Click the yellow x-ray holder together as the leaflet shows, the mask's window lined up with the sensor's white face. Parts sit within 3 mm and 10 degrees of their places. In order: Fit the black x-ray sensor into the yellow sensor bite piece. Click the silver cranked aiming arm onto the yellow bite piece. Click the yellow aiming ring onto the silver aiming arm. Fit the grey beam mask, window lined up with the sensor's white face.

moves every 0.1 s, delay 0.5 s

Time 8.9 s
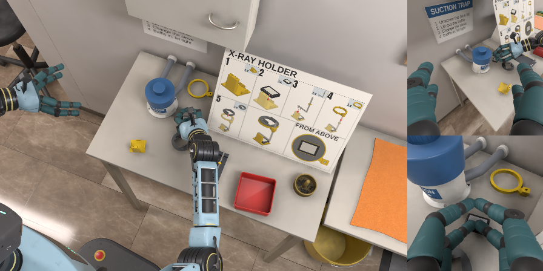C568 R488804396474557578595501531000t519493630i519506631m481506630r481493630e500776277 L409749390581542541545500411111t519566631i519434631m481434631r481566631e295719336

hold
hold
R500498498499502500500i500497499r500502499
R499496498499504500500t500495500i500504500m500505500r500495500
R499494498497506499500t500482501i500518501m500518501r500482501
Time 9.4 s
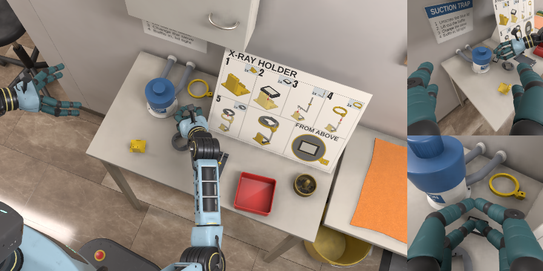C568 R488799396474558577595501531000t519493630i519506631m481507630r481494630e501775277 L409749390581543541545500411111t519566631i519434631m481434631r481566631e295719335

R499493499496508498500t500475501i500526501m500526501r500474501
R500490499495511498500i500523500m500522500r500478500
R500489498494513498500i500513500m500513500
R500488497494515498500i500505499m500505499r500495499
R501489496493516498500t500500499m500501500r500499500
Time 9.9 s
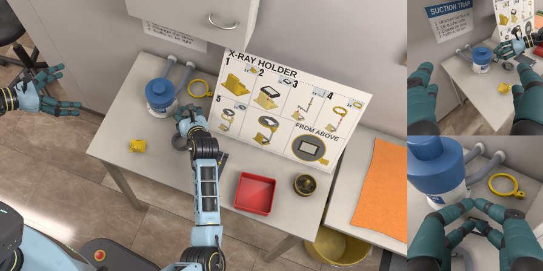C568 R488799396476559577596502528008t519486631i519511631m481512631r481488631e501775277 L409749390581543541545500411111t519566631i519434631m481434631r481566631e295719335

R501493497494515498500t500501500
R501498497495513499500m500499500
R500501498496509499500r500501500
Ri500499500
Rt500501500m500499500r500501500
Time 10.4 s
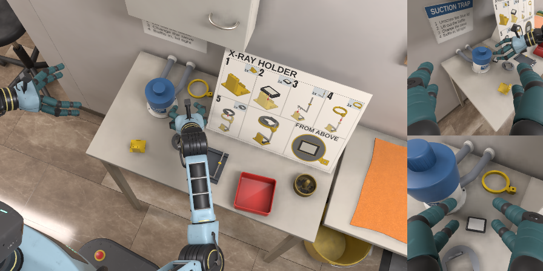C568 R488795396489565575599501513049t519467631i519532631m481533631r481467631e500774279 L409749390581543541545500411111t519566631i519434631m481434631r481566631e295719335

Rr500501500
Rm500499500
hold
R501501499
R501507503
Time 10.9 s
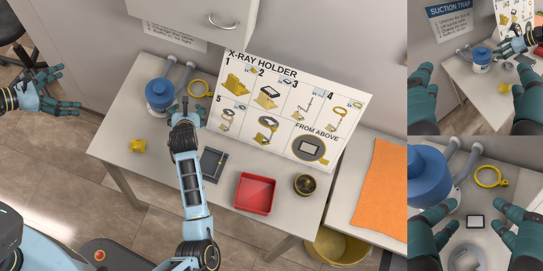C568 R489795395500569572600500499048t519468631i519532631m481533631r481468631e498775281 L409749390581543541546500411111t519566631i519434631m481434631r481566631e295719335

R501514507
R500519508
R500521506
R500520503
R500518501e492505500
R500514500
R500511499
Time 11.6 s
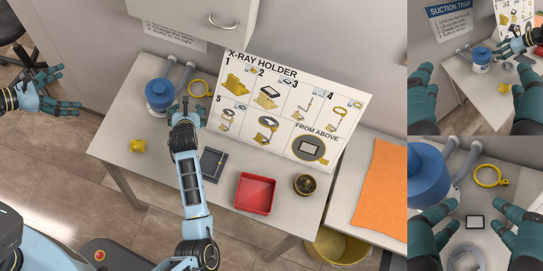C568 R489797396501570572600500499047t519469631i519532631m481532631r481468631e497774282 L409749390581543541546500411111t519566631i519434631m481434631r481566631e295719335

R500507499
hold
hold
hold
hold
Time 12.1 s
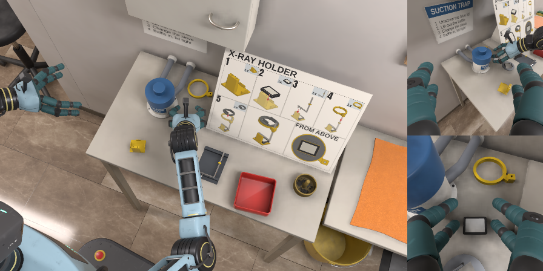C568 R489804398501570572600500499047t519469631i519532631m481532631r481468631e495776283 L409749390581543541546500411111t519566631i519434631m481434631r481566631e295719335

R501500499t500505500i500495500m500495500r500505500
hold
Rt500506500i500495500m500495500
Rt500506500i500495500m500495500r500505500
R500501498t500506500i500495500m500495500r500505500
R500502498t500506500i500495500m500495500r500505500
Rt500506500i500495500m500500499r500499500
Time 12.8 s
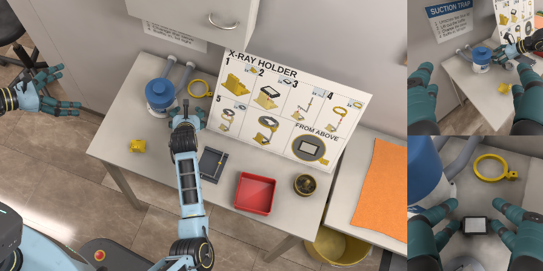C568 R489806398501569572600500499045t519470631i519531631m481531631r481469631e494776283 L409749390581543541545500411111t519566631i519434631m481434631r481566631e295719335

Rt500506500i500495500r500499500
Rt500506500i500495500
Rt500506500i500495500
Rt500506499i500495500m500500501
Rt500506499i500495500
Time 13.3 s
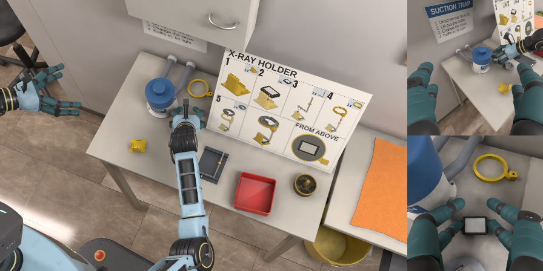C568 R489806399501569572600500499028t519479631i519523631m481527632r481473631e494776283 L409749390581543541545500411111t519566631i519434631m481434631r481566631e295719335

Rt500505500i500495500
Rt500504500i500495500
R501502499t500504500i500495500
Ri500495500
Rt500501500i500495500
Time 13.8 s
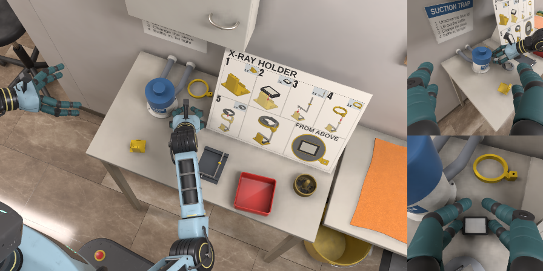C568 R489806399501569572600500499011t519489631i519516631m481528631r481472631e494776283 L409749390581543541545500411111t519566631i519434631m481434631r481566631e295719335

Ri500495500m500501500
Rt500503499i500495498m500494499r500505499
Rt500504498r500506499
Ri500495497m500493499
hold
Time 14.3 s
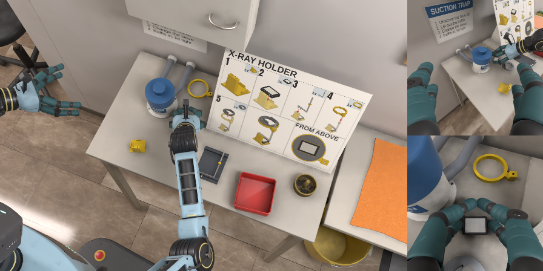C568 R489806398501569572600500499000t519495631i519509631m481528631r481472631e494776283 L409749390581542541545500411111t519566631i519434631m481434631r481566631e295719336

R500501499
R500499499i500495498
R500498499
R500495499
R500492499i500496498
R500488498
R500485498
R501484498
R501488499t500502499
R501492499
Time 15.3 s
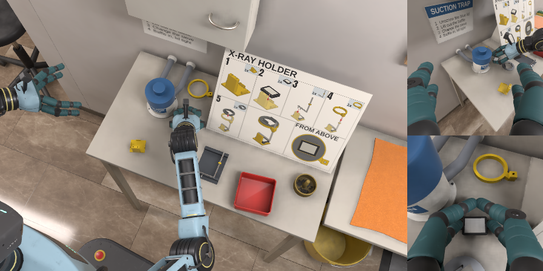C568 R489806399501570572600500499000t519496631i519508631m481526631r481473631e494776283 L409749390581543541545500411111t519566631i519434631m481434631r481566631e295719335

hold
Ri500496498
hold
hold
hold
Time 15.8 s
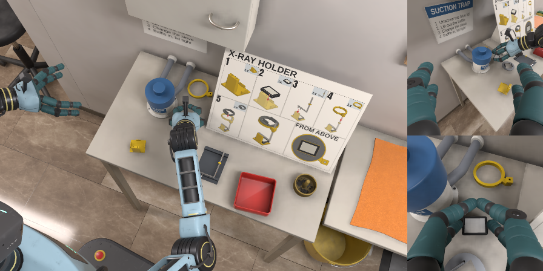C568 R489800398501570572600500499000t519496631i519508631m481526631r481473631e496775284 L409749390581543541545500411111t519566631i519434631m481434631r481566631e295719335

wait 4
Rt500502499
hold
Ri500497498
hold
hold
hold
R494490492501501500500
R487481484
R475475472501502500500
R465474463e499512483
R455476457500502500500i500496499e496513482
R449479456e502507486
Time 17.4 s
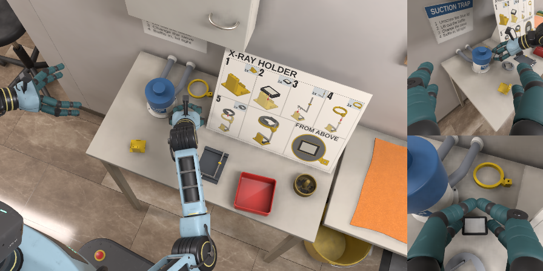C568 R489800398501570572600500499000t519496630i519509630m481526631r481473631e496775284 L409749390581543541545500411111t519566631i519434631m481434631r481566631e295719335

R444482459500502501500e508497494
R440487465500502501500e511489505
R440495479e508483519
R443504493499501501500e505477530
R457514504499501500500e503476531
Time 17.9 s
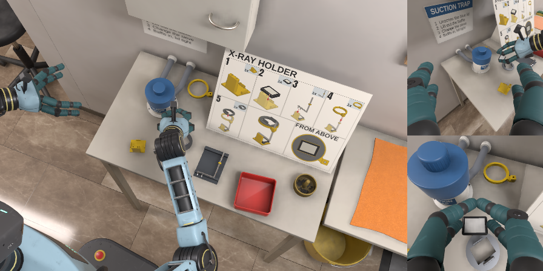C568 R477791387503569573600500497000t519496630i519509630m481526631r481473631e496779277 L409749390581543541545500411111t519566631i519434631m481434631r481566631e295719335

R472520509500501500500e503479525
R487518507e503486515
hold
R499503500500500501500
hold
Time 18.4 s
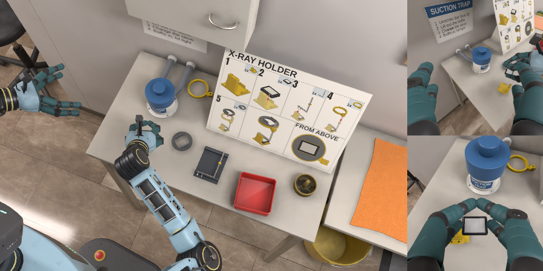C568 R456787377504568573600500494000t519496630i519509631m481526631r481473631e499775280 L409749390581543541546500411111t519566631i519434631m481434631r481566631e295719336

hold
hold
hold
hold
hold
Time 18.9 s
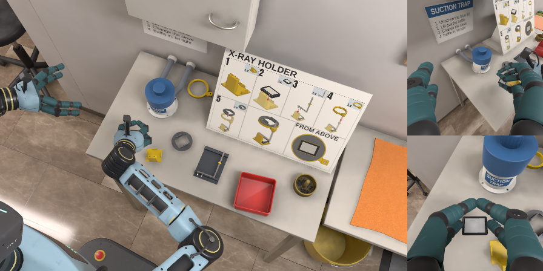C568 R449793380505569573600500493000t519496630i519509631m481526631r481473631e500769287 L409749390581543541545500411111t519566631i519434631m481434631r481566631e295719335

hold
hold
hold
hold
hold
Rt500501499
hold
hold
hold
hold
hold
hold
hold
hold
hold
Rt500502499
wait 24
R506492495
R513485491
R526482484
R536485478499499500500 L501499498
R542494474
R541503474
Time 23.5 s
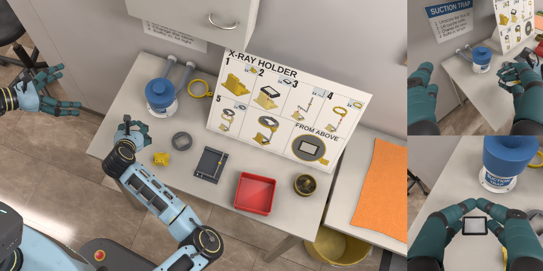C568 R449793380505569572600500493000t519495630i519508631m481526631r481473631e500769287 L409749390581543541545500411111t519566631i519434631m481434631r481566631e295719335

R534512479
R524516485
R513514491
hold
hold
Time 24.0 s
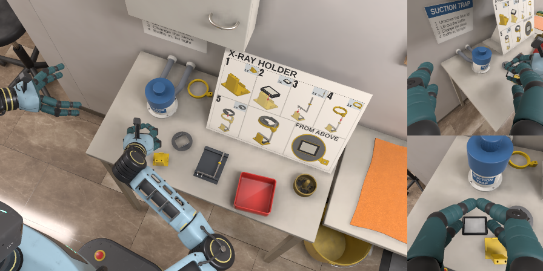C568 R459788374504569572600500494000t519495630i519508631m481526631r481473631e508766280 L409749390581542541545500411111t519566631i519434631m481434631r481566631e295719335

hold
hold
hold
hold
hold
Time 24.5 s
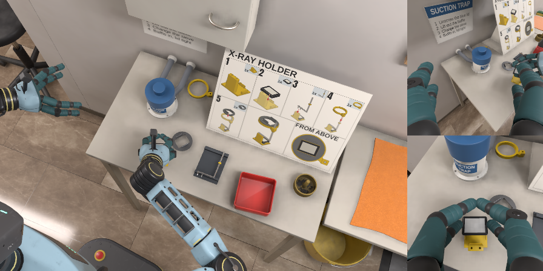C568 R468793369504569572600500494000t519495630i519508631m481526631r481473631e513766270 L409749390581543541545500411111t519566631i519434631m481434631r481566631e295719336

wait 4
R501507494
R501515490
R500521488
R500523490499500500500t500503500
R500521493
R500519495
R500516497t500502499
R500512498
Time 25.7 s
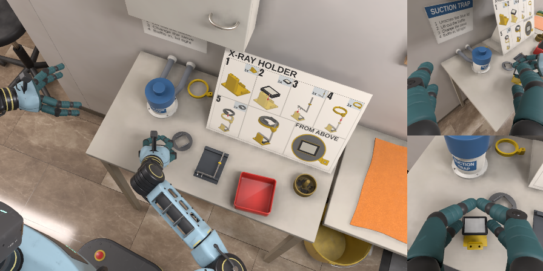C568 R468795368504569572600500494000t519495630i519508631m481526631r481473631e513766269 L409749390581543541545500411111t519566631i519434631m481434631r481566631e295719336

hold
R500503499
hold
hold
hold
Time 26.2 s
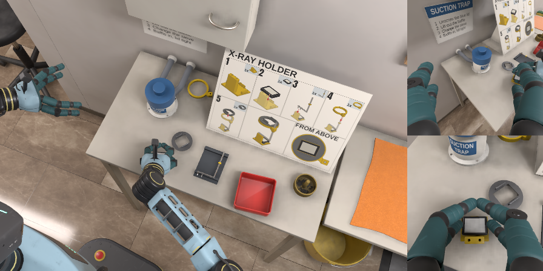C568 R468803365504570571600500494000t519496631i519509631m481526631r481473631e513768266 L409749390581543541545500411111t519566631i519434631m481434631r481566631e295719336

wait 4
R500499499t500500499i500498499m500496499r500505499
Rt500490501i500508500m500499499r500502500
R500498499t500478501i500519501m500503500r500498500
Rt500475500i500522500m500504500r500497500
R500496499i500516500m500504500r500497500
R500493499
R500491498501500500500t500498500m500501500
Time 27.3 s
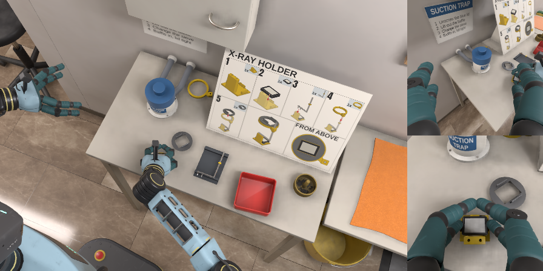C568 R468805365504570571600500494001t519493631i519510631m481526631r481473631e513769266 L409749390581543541545500411111t519566631i519434631m481434631r481566631e295719336

R500490498i500501500
Rt500501500
hold
Rt500501500
hold
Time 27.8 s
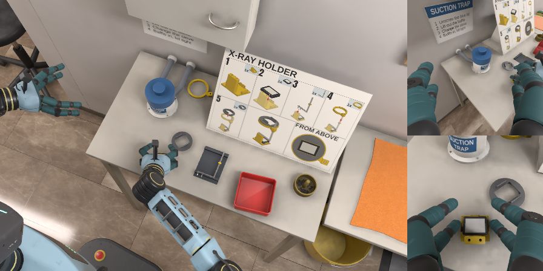C568 R468803365504570571600500494046t519468631i519531631m481531631r481470631e513768266 L409749390581543541545500411111t519566631i519434631m481434631r481566631e295719336

hold
Rt500511500i500488500m500488500r500512500
R500499498501501500500t500512500
Rt500512500i500488500m500488500r500512500
Rt500504499i500493498m500493498r500506498
Rt500514495i500478491m500478491r500522491
R500500499t500504499i500493498m500493498r500506498
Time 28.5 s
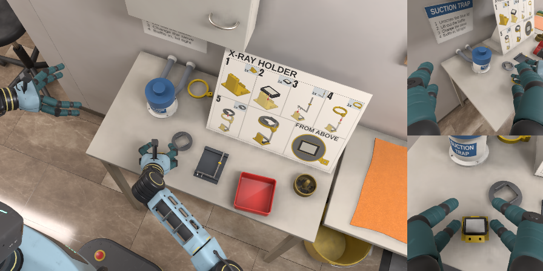C568 R468801365504570572600500494044t519470631i519531631m481530631r481470631e513768266 L409749390581543541545500411111t519566631i519434631m481434631r481566631e295719336

Rt500512496i500482493m500483493r500518493
R500501499t500498501i500502502m500501502r500499502
R500502499t500495503i500509504m500508504r500492504
R500503499
R500504499i500507503
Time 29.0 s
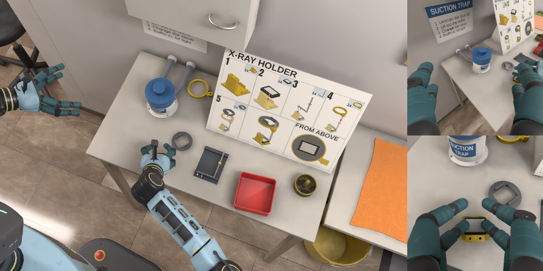C568 R468801365505569572600500493012t519485629i519513629m481513629r481487629e513768265 L409749390581543541545500411111t519566631i519434631m481434631r481566631e295719336

R500505499m500503501e502495503
R500507500t500499500e505491505
R501507500e508486508
R501509501e508485509
R501511501499500500500m500501501r500498501e508485509
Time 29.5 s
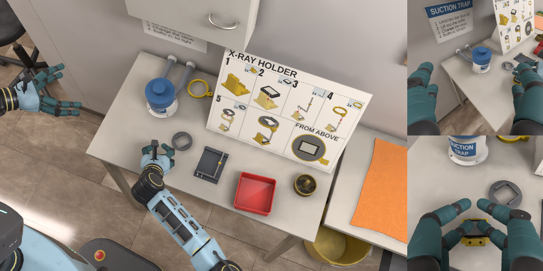C568 R468802365505569572600500493011t519486631i519513630m481513630r481487630e513768265 L409749390581543541545500411111t519566631i519434631m481434631r481566631e295719336

R501511501e505490507
Rm500502501
R502508501r500497502
R502505500
R502501499m500502502
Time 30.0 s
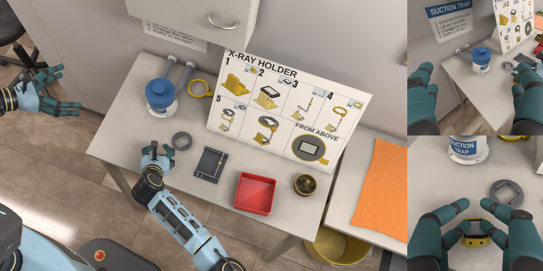C568 R468803365505569573600500493014t519485631i519515631m481514630r481486630e515765267 L409749390581542541545500411111t519566631i519434631m481434631r481566631e295719336

R502497498
R501493498r500496502
R501489499
R500484499m500501500r500498501
R500482498m500500499r500501499
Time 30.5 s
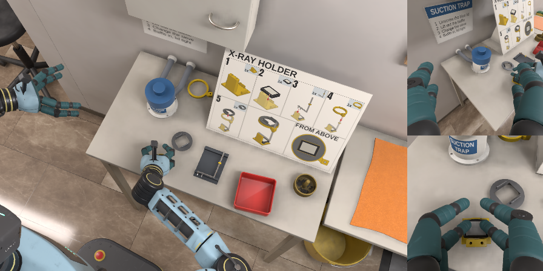C568 R467803365505569572600500493014t519485631i519515631m481514630r481486630e517761269 L409749390581542541545500411111t519566631i519434631m481434631r481566631e295719336

R500486498m500499499r500502499
hold
hold
hold
hold
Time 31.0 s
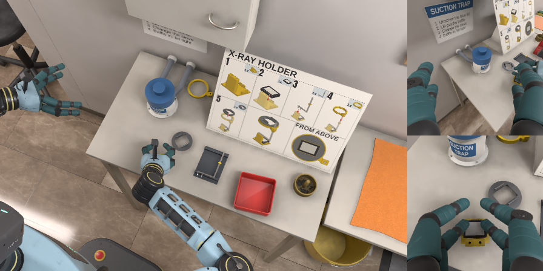C568 R468800365505569572600500493014t519485631i519515631m481516632r481483632e517760269 L409749390581543541546500411111t519566631i519434631m481434631r481566631e295719335

R501494499498501500500t500498500i500502500m500502500r500498500
R503489499496502500500
R509484498492503501500i500502500
R516482496489504501500
R525481493486506502500
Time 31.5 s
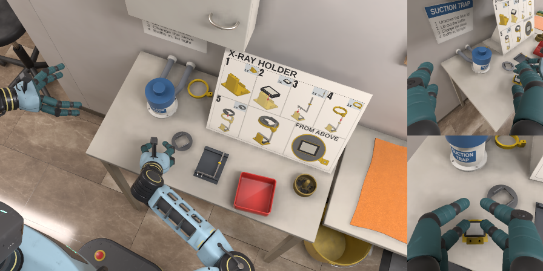C568 R468797365505569572600500493014t519485631i519515631m481515631r481485631e518759269 L409749390581543541545500411111t519566631i519434631m481434631r481566631e295719336

R532482491484507502500
R541485490481508503500
R547488489478509503500
R552491488477509504500
R554495486476510505500
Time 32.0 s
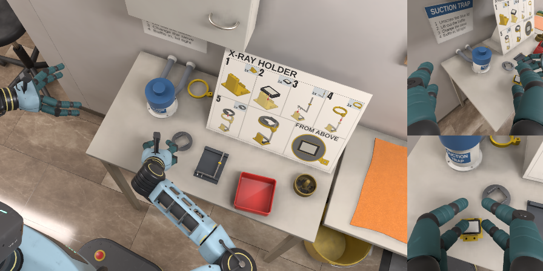C568 R472792364507577564599500489018t519483631i519517631m481517631r481483631e519755272 L409749390581543541545500411111t519566631i519434631m481434631r481566631e295719336

R555500486476510506500
R554504486476510507500
R551511487477510507500
R546515488479509507500
R536520491482508506500
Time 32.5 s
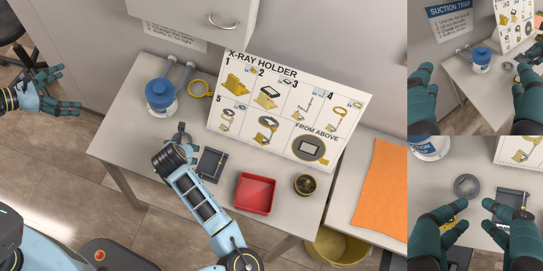C568 R490788360509592539598500478018t519483631i519517631m481517631r481483631e522748272 L409749390581543541546500411111t519566631i519434631m481434631r481566631e295719335

R524521494485506505500
R513516496490504503500
hold
hold
R500501498
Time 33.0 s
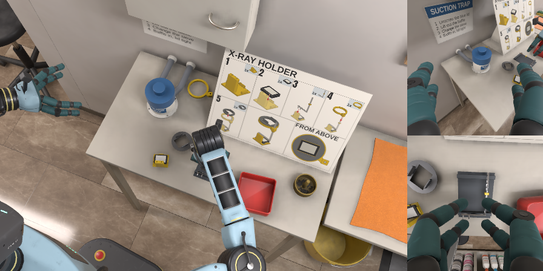C568 R509793354503600509594501466018t519483631i519517631m481517631r481483631e522745274 L409749390581543541546500411111t519566631i519434631m481434631r481566631e295719335

hold
hold
hold
hold
R499506500
R499513500
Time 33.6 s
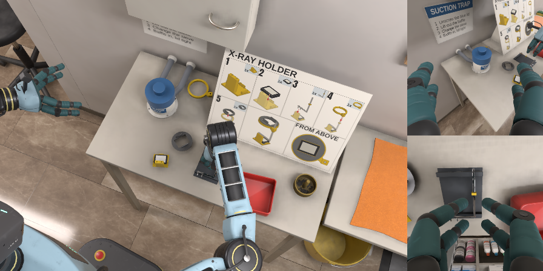C568 R513797353500600500593500462018t519483631i519517631m481517631r481483631e521746277 L409749390581543541546500411111t519566631i519434631m481434631r481566631e295719335

R499518500
R500519500
R500517500500499500500
R500515499
R500512499
R500510499
hold
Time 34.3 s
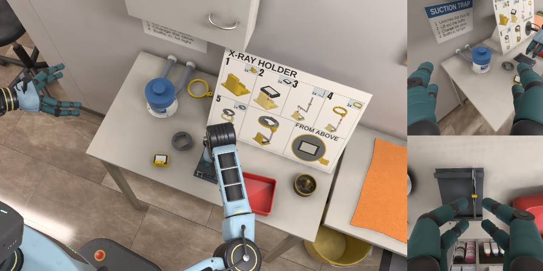C568 R512800354500600500593500462018t519483631i519517631m481517631r481483631e520747277 L409749390581543541546500411111t519566631i519434631m481434631r481566631e295719335

hold
hold
hold
Rt500505500i500495500m500495500r500506500
hold
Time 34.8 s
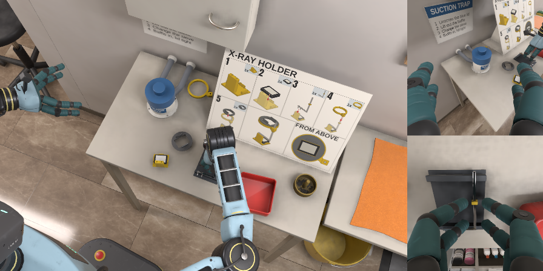C568 R512806354500600499593500463018t519483631i519517631m481517631r481483631e519749278 L409749390581543541545500411111t519566631i519434631m481434631r481566631e295719335

Rt500505500i500495500m500495500r500506500
Rt500505500i500495500m500495500r500506500
Rt500505500i500495500m500495500r500506500
Rt500500499i500499500m500495500r500506500
Rt500499500m500495500r500503500
Rt500506498i500491496m500493497r500508496
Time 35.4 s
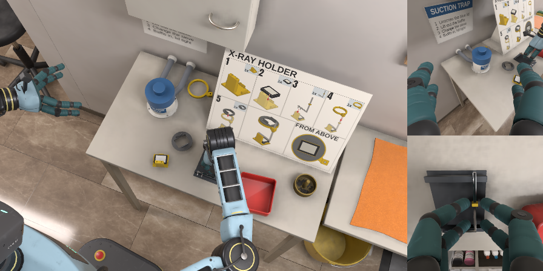C568 R512807354500600500593500463011t519486631i519514631m481514631r481486631e519749278 L409749390581543541545500411111t519566631i519434631m481434631r481566631e295719335

Rt500515494i500479490m500482490r500519489
Rt500521489i500470482m500472482r500529481
Rt500521488i500468480m500471480r500530480
Rm500471481
Rt500520489
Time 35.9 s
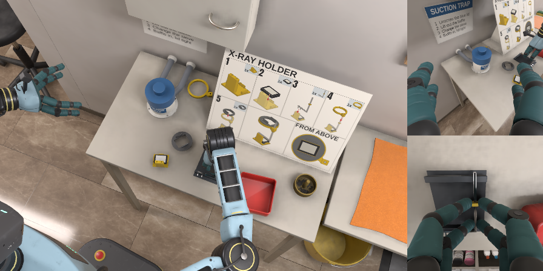C568 R512807354500600500593500463007t519488631i519512632m481509632r481492632e519749278 L409749390581543541545500411111t519566631i519434631m481434631r481566631e295719335

hold
hold
hold
hold
hold
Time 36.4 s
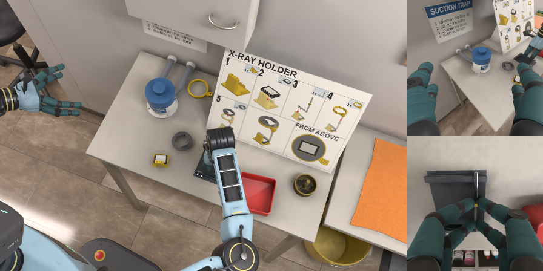C568 R512807354500600500593500463002t519492630i519510631m481507631r481494631e519749278 L409749390581543541545500411111t519566631i519434631m481434631r481566631e295719335

hold
R500498499
R500497499
R500494499
R500491499
R500489499t500519490m500476484r500526482
R500484499
R500480498
R500479498
R500484499
hold
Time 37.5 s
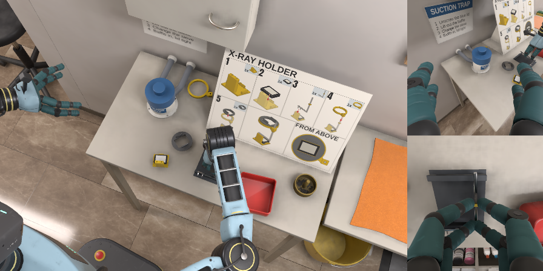C568 R512805354500600499593500463002t519492630i519510631m481504629r481496630e519749278 L409749390581543541545500411111t519566631i519434631m481434631r481566631e295719335

hold
hold
hold
hold
R498489501505498498500
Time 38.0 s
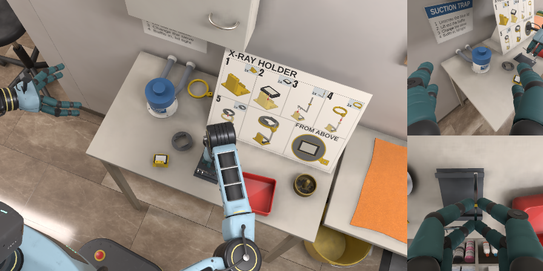C568 R512799354500600500593500463002t519492630i519510631m481504629r481495630e520747277 L409749390581543541545500411111t519566631i519434631m481434631r481566631e295719335

R497478504510497496500
R495464510517495494500
R493456514520494493500
R491452518523493493500
R489451520524493493500
R486453521525494494500
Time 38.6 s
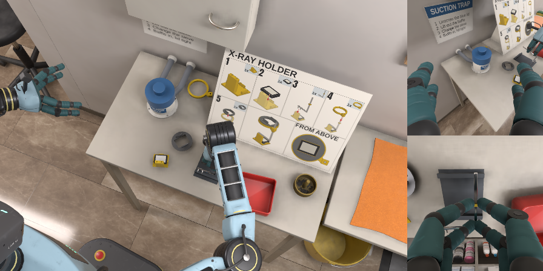C568 R512796355502600504593500465002t519492630i519510631m481504629r481495630e521746277 L409749390581543541545500411111t519566631i519434631m481434631r481566631e295719335

R484455520525494494500
R482458519525493495500
R480462517526493495500
R477468514526492496500
R475474511526492497500
